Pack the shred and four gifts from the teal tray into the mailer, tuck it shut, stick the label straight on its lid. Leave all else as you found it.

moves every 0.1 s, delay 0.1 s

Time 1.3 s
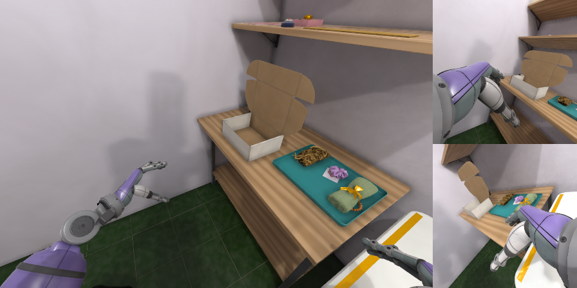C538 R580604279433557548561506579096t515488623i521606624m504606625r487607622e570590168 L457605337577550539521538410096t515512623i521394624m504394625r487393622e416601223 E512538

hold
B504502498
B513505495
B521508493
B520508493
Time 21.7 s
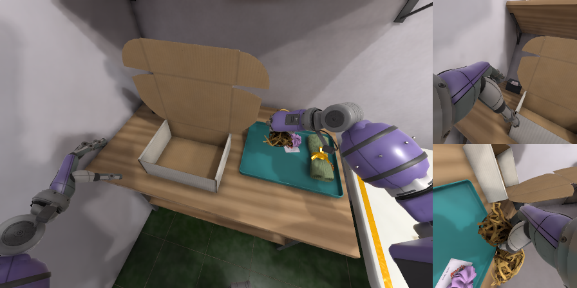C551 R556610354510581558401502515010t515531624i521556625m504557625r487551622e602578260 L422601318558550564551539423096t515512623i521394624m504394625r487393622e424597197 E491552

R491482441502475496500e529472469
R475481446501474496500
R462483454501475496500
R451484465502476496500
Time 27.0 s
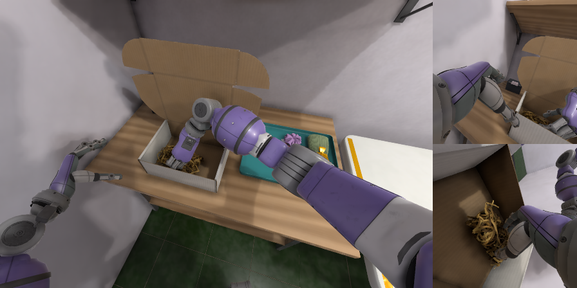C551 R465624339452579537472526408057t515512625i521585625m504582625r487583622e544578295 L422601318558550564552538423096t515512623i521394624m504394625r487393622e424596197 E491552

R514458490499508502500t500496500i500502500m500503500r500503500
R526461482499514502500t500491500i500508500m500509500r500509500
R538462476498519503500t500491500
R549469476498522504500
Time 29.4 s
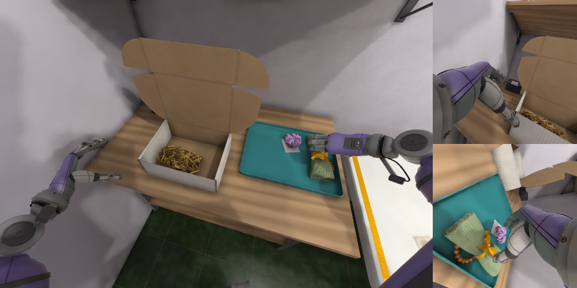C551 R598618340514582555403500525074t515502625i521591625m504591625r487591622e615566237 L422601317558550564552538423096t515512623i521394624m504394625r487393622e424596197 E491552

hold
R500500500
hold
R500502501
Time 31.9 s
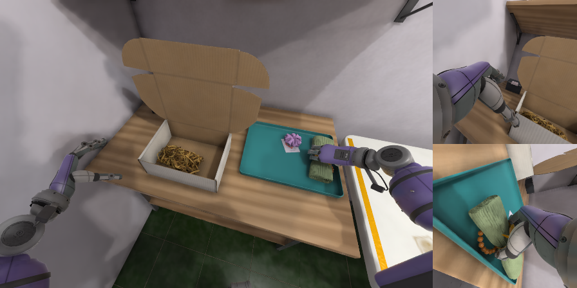C551 R601636342517582555404500528043t515512625i521570625m504571625r487568621e608576242 L422601317558550564552538423096t515512623i521394624m504394625r487393622e424596197 E491552

Rt501512498m500494499r500494500
Rt501507499i500493499m500496500r500494500
Ri500493499m500497500r500495500
Rt501507499m500497500
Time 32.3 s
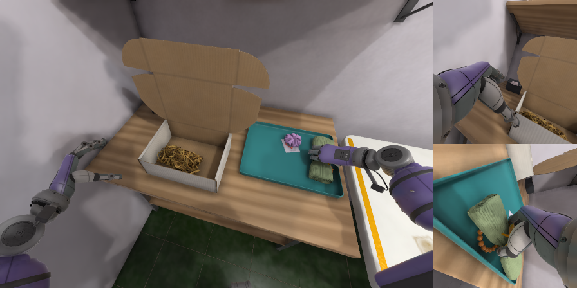C551 R601636342517582555404500528034t514518624i521567625m504566624r487563622e608576242 L422601317558550564552538423096t515512623i521394624m504394625r487393622e424596197 E491552

Rt501509499i500493499
R500498500i500492499m500497500r500498499
R500489500t501510499r500497499
R501477500t501511498i499492498m500497499
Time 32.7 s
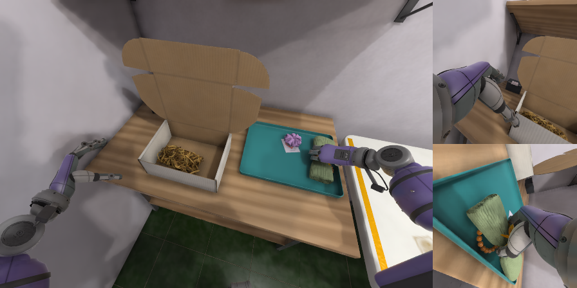C551 R601636342517582555404500528032t514518624i521565625m504564625r487561622e608576242 L422601317558550564552538423096t515512623i521394624m504394625r487393622e424596197 E491552

R501466500t501511498i499493498m500496499r501497500e514480496
R500459500t501507499i500495499r501497500e516476496
R500453501t501507499i500495499e516474496
R500452500t500509499i500494499r500498500
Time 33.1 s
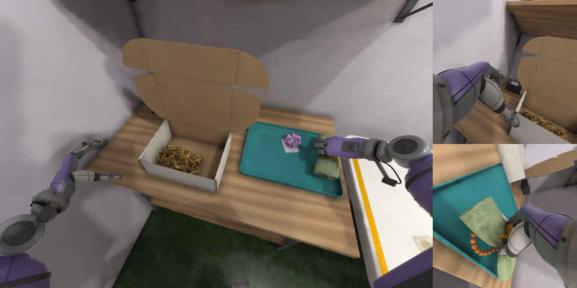C551 R601624342517582555404500529026t515521624i521562625m504561625r488558622e613569240 L422601318558550564551539423096t515512623i521394624m504394625r487393622e424597197 E491552

R500456500t500511498i500493498m500497499
R499466500t500513498i500492498m500496499r500498500
R500480501t501514497i499491497m500495499
R500493500t501514497i499491498r500498500
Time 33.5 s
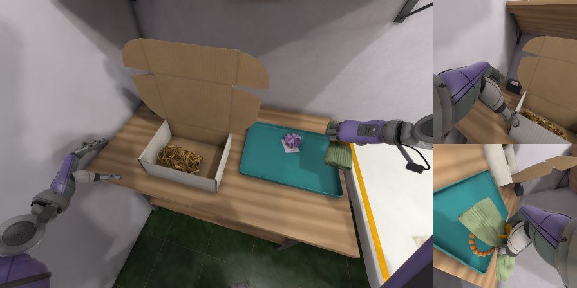C551 R601606342517582555404500529023t516523624i521560625m504560625r488556622e618561239 L422601318558550564552539423096t515512623i521394624m504394625r487393622e424596197 E491552

Rt500513497i499491498m500496499r500497500
Rm500496499
Rt500513498r500497499
Rt500511498
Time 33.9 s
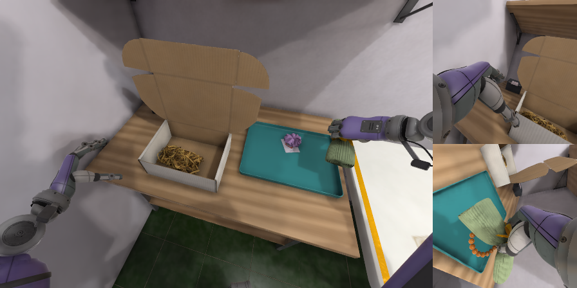C551 R601604342516582555404500528018t516525624i520558625m504558625r487554622e618560239 L422601318558550564552538423096t515512623i521394624m504394625r487393622e424596197 E491552

Rt500509498i500493498r500497499
Rt500507499i500494499m500497500
Rt499505499i500495499e497507500
Rt499505500r500498500e490520501
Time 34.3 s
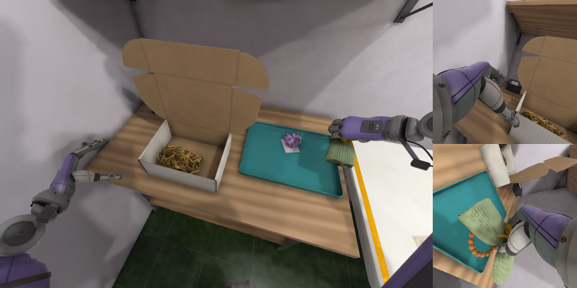C551 R601604342516582555404500528018t516525624i520558626m504557625r487552622e618560239 L422601318558550564552538423096t515512623i521394624m504394625r487393622e424596197 E491552

Rr500497500e484530502
Rt499506499e480532504
Re478531506
R498499500500498499500i500495499e482523507
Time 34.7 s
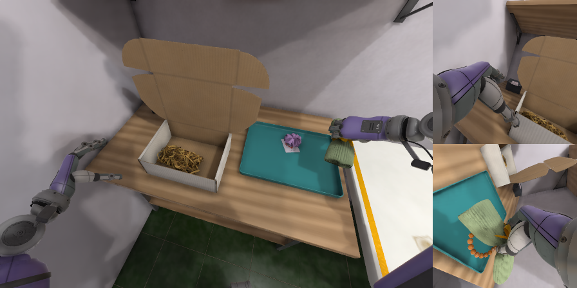C551 R601604342516582555404500528021t516522625i520558626m503557626r487551622e612570239 L422601318558550564552538423096t515512623i521394624m504394625r487393622e424596197 E491552

R494500499501492497500e492511506
R488497495502486495500
R482493488503480493500
R475487480503477492500
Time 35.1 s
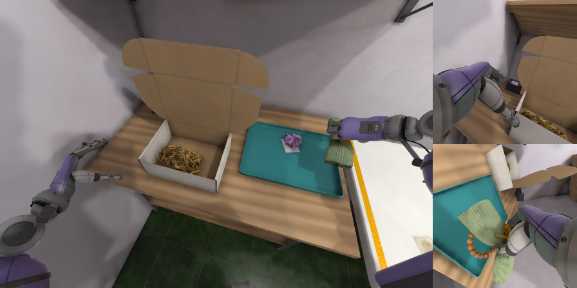C551 R599603341513580558402503518021t516521625i521558626m503557626r487550622e608576241 L422601317558550564552538423096t515512623i521394624m504394625r487393622e424596197 E491552

R469482471503476492500
R462478464503476492500t499507499
R458477462503478492500
R454477464503479493500
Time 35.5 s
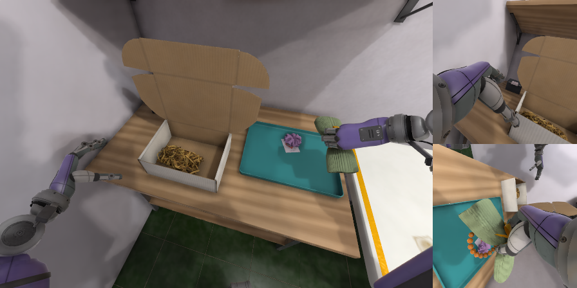C551 R586596331502576565402515485021t516521625i521558626m503557626r487550622e611573237 L422601317558550564552538423096t515512623i521394624m504394625r487393622e424596197 E491552

R449478468503479493500i500496499
R445482475503481494500
R440485481502481494500
R439489489502482495500e507483536
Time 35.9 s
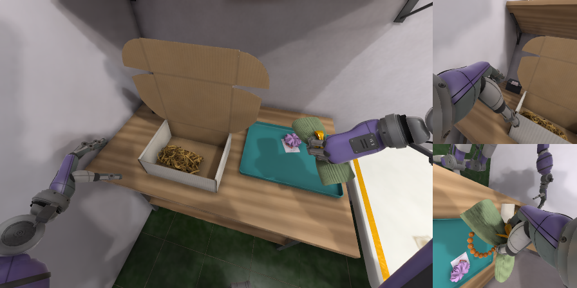C551 R565587318491573567413527459022t516521625i521558627m503557626r487550622e613570235 L422601318558550564552539423096t515512623i521394624m504394625r487393622e424596197 E491552

R442494497502485495500e502485546
R444497504502486496500e492494553
R445500510502487496500e477509557
R446503515502488497500e463521556
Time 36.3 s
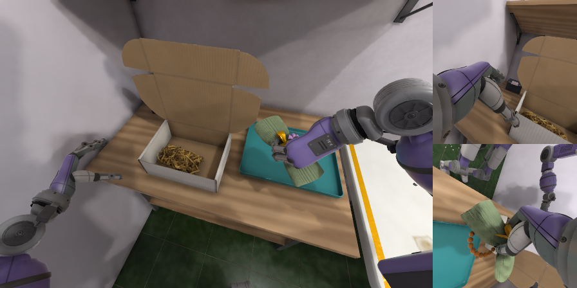C551 R540585315482573566427535441022t516521625i521558627m503557626r487550622e613565253 L422601318558550564552538423096t515512623i521394624m504394625r487393622e424596197 E491552

R444506520501489497500e452524554
R443508524501489497500e446521551
R444510529502490497500
R446513531502490497500
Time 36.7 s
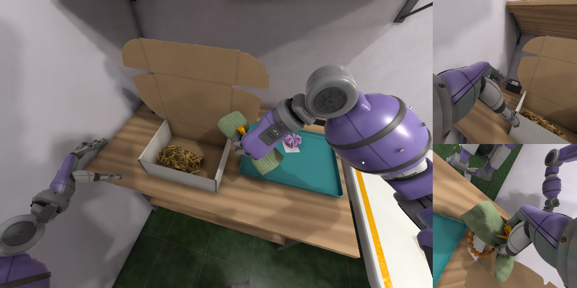C551 R516587323475572564440540431022t516521625i521558627m503557626r487550622e594574276 L422601318558550564552539423096t515512623i521394624m504394625r487393622e424596197 E491552

R448514534502491497500
R449516537501492497500
R451516537501493498500
R452516537502493498500
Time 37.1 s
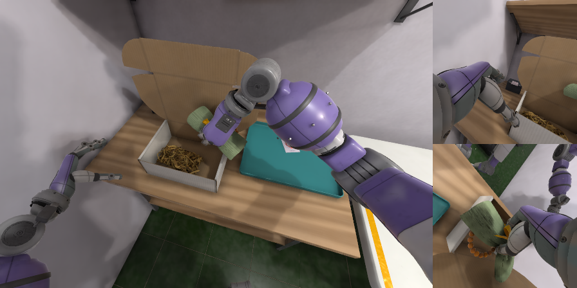C551 R494593337470573562452544424022t516521625i521558627m503557626r487550622e572575291 L422601317558550564552538423096t515512623i521394624m504394625r487393622e424596197 E491552

R462517530502494498500
R473518521501496499500
R487513511501498500500
hold
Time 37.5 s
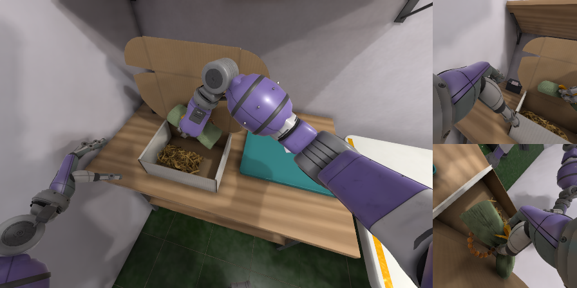C551 R477600349467573560460546421022t516521625i521558627m503557626r487550622e555572298 L422601317558550564552538423096t515512623i521394624m504394625r487393622e424596197 E491552

hold
hold
R500500501
hold
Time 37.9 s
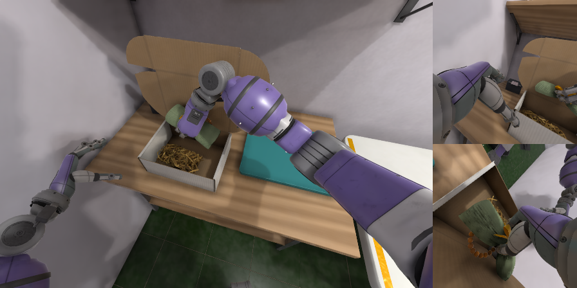C551 R476601351466572560461547421022t516521625i521558627m503557626r487550622e554572299 L422601317558550564552538423096t515512623i521394624m504394625r487393622e424596197 E491552

hold
hold
hold
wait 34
R500514500
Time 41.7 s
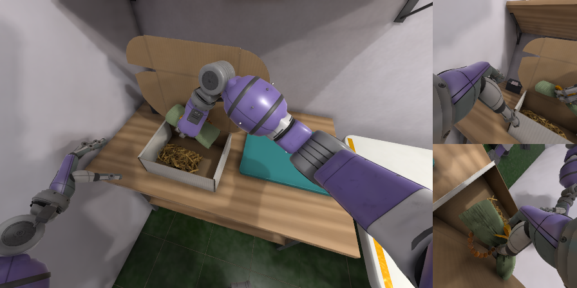C551 R476601351466572560461547421022t516521625i521558627m503557626r487550622e554572299 L422601317558550564552538423096t515512623i521394624m504394625r487393622e424596197 E491552

R500529500
R500541499
R500543500
R501545500
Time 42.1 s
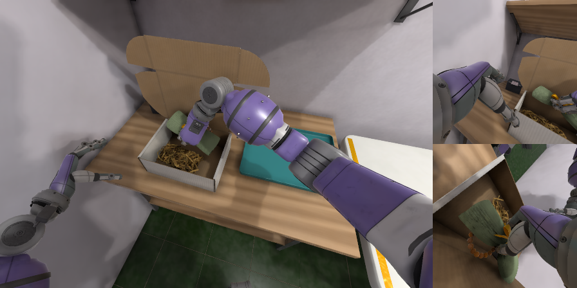C551 R476614351466573560461547421022t515521625i521558627m503557626r487550622e553575296 L422601317558550564552538423096t515512623i521394624m504394625r487393622e424596197 E491552

R500542499
R500534500
R500525500
R500513500
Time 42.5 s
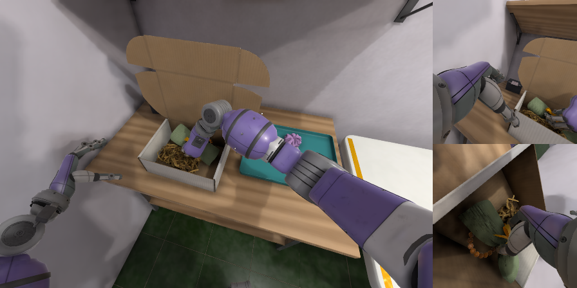C551 R476630351466572560461547421022t515521625i521558627m503557626r487550622e552580292 L422601317558550564552538423096t515512623i521394624m504394625r487393622e424596197 E491552

R500505499t500507499
hold
hold
hold
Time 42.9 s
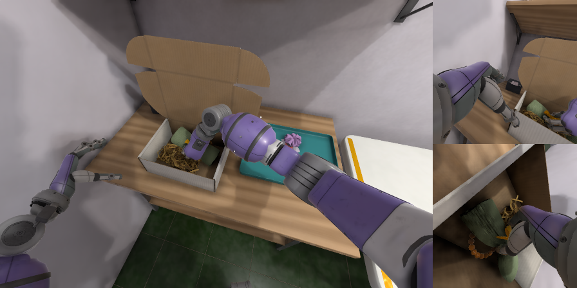C551 R476632351466572560461547421022t515521625i521558627m503557626r487550622e551581291 L422601317558550564552538423096t515512623i521394624m504394625r487393622e424596197 E491552

Rt500502500i500503500m500505501r500507501
Rt500494500i500517500m500519501r500518501
Rt500489499i500523499m501523500r499528500
Rt500489499i500522498m501518499r501523499
Rm501515498r501512499
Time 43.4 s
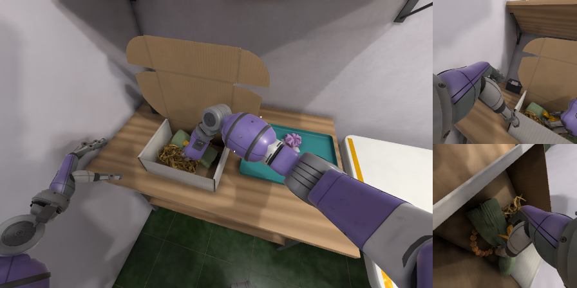C551 R476632351466572560461547421044t515515625i521574627m504574627r487568623e551581291 L422601317558550564552538423096t515512623i521394624m504394625r487393622e424596197 E491552

Rt500497500i500505499m500507499r501509499
hold
Rt500501500i500499500m500499500
hold
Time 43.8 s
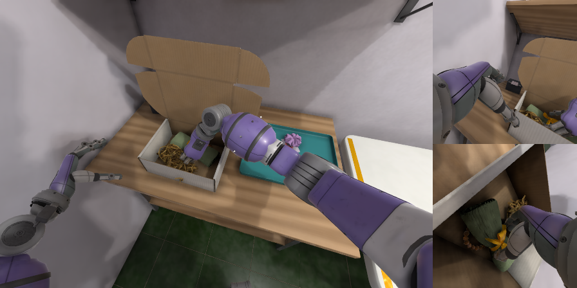C551 R476632351466572560461547421064t515508624i521586625m504586625r487585622e551581291 L422601317558550564552538423096t515512623i521394624m504394625r487393622e424596197 E491552

hold
R500487500
R500473500
R502463499500501500500
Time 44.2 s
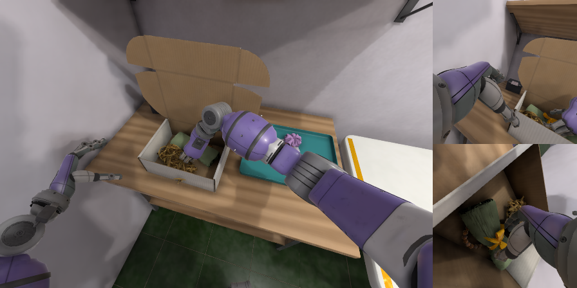C551 R476628351466572560460547421062t515508624i521586625m504585625r487586622e551581292 L422601317558550564552538423096t515512623i521394624m504394625r487393622e424596197 E491552

R506461494499502501500t500503500i500496500m500497500r500497500
R517463485498507502500t500509500i500491500m500492500r500492500
R528468475498512504500t500502500i500498500m499500500r500494500
R539476467497515505500t500506500i500497500m500499500r500494500
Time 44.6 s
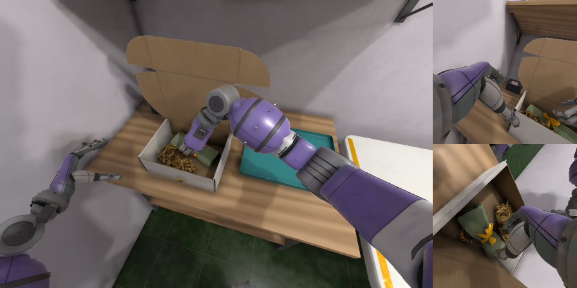C551 R480614348468573561456546423055t515512624i521581625m504582625r487583622e558578293 L422601317558550564552538423096t515512623i521394624m504394625r487393622e424596197 E491552

R546482464496518506500t500503500i500496500m500496500e549512468
R553487466495520506500t500504500m500495500r500496500e552509462
R556491472495522506500t500503500i500496500m500495500e553503459
R559495480495522507500i500499500m500499500e552496457
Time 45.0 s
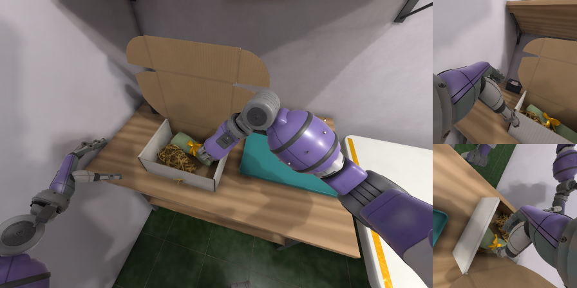C551 R501605332479574564432537437045t515517624i521576625m504577625r488576622e578583281 L422601318558550564551539423096t515512623i521394624m504394625r487393622e424596197 E491552

R561498487495523507500t500508499i500496500m500498500e550491455
R563502495495524507500t500501500i500499500m500499500
R561506503495524507500t500505499i500496500m500497500
R559509512495524507500t500497500i500501500m500499500
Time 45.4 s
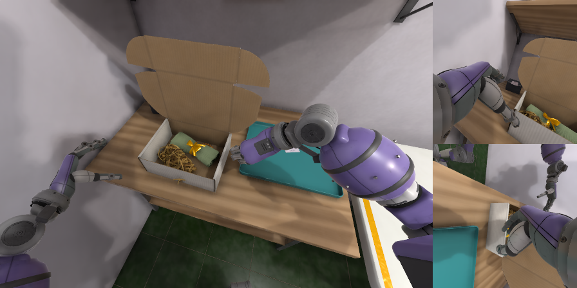C551 R527605328493577564411524461038t515522624i521573625m504575625r488575622e599579262 L422601318558550564551539423096t515512623i521394624m504394625r487393622e424596197 E491552

R558512519495524507500e519489472
R555515526496524507500
R552517532496524506500
R547518538496524506500
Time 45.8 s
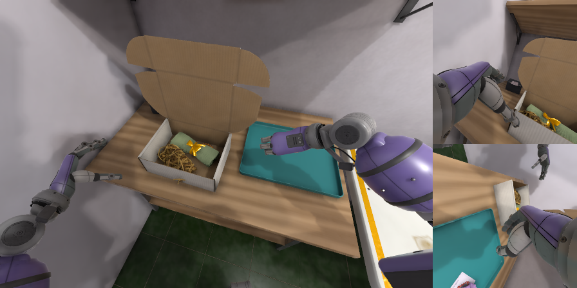C551 R552610337506581558401512494040t515520624i521574625m504574625r488575622e608574250 L422601318558550564552538423096t515512623i521394624m504394625r487393622e424596197 E491552

R542518543495523507500
R537519548495523507500
R530518549496522506500
R521515543497519505500
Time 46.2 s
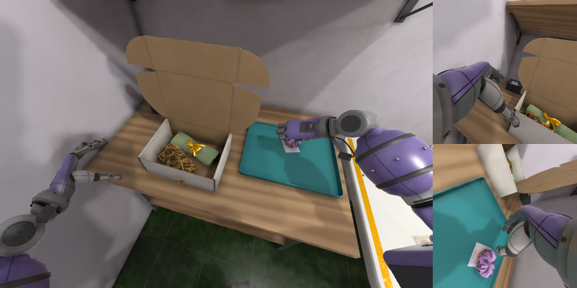C551 R570618354516586548403503526040t515519624i521574625m504574625r488575622e604577255 L422601318558550564552538423096t515512623i521394624m504394625r487393622e424596197 E491552

R514511533498514503500
R506506517499507501500
R501502506
hold
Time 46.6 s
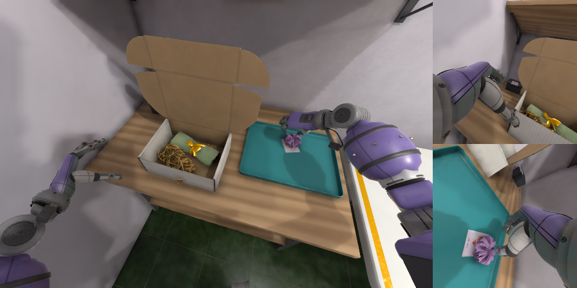C551 R575622365519589542409500542040t515519624i521574625m504574625r488575622e598579264 L422601318558550564552538423096t515512623i521394624m504394625r487393622e424596197 E491552

hold
hold
hold
R500509502
R501519503
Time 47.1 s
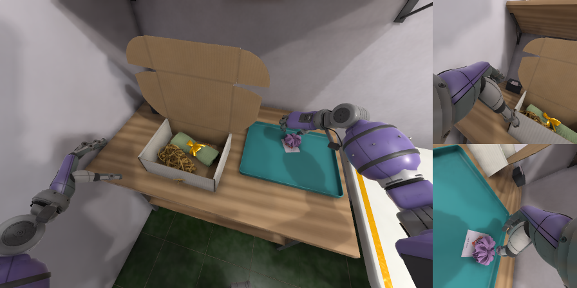C551 R575622366520588543409500542040t515519624i521574625m504574625r488575622e598579265 L422601318558550564552538423096t515512623i521394624m504394625r487393622e424596197 E491552

R502525504
R502526504
R501524502
R500519501
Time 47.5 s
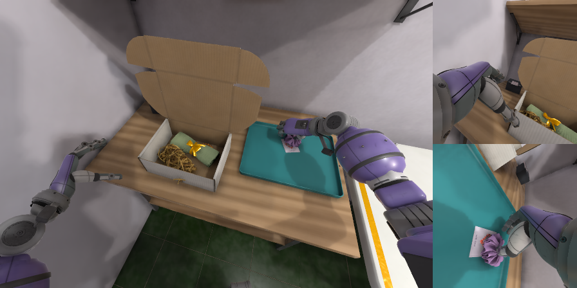C551 R576633367520588542409500542040t515519624i521574625m504574625r488575622e594582266 L422601318558550564552538423096t515512623i521394624m504394625r487393622e424596197 E491552

R500512500
hold
Rt501500501
Rt501502500i500498500m500498500r500497500
Rt501505500i500496500m500495500r500494500
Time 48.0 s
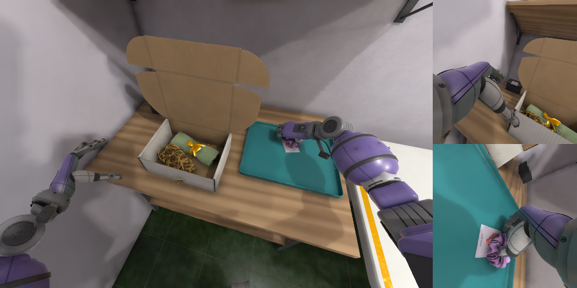C551 R576637367520588543409500542040t514519624i521574625m504574625r488575622e592583267 L422601318558550564552539423096t515512623i521394624m504394625r487393622e424596197 E491552

Rt502505500i500496500
Ri500496500m500495500r500494500
Rt502503500i500496500m500495500r500494500
Rt502503500i500496500m500495500r500494500
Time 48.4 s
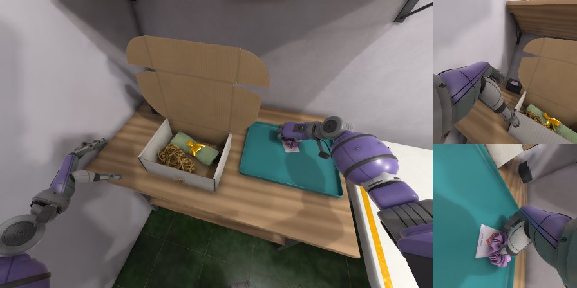C551 R576637367520588543409500542030t513524624i521570625m504569625r488568622e592583267 L422601318558550564552538423096t515512623i521394624m504394625r487393622e424596197 E491552

Rt502504500i500496500m500495500r500494500
Ri500501500m500495500r500494500
Rt502504500m500495500r500494500
Rm500495500r500494500
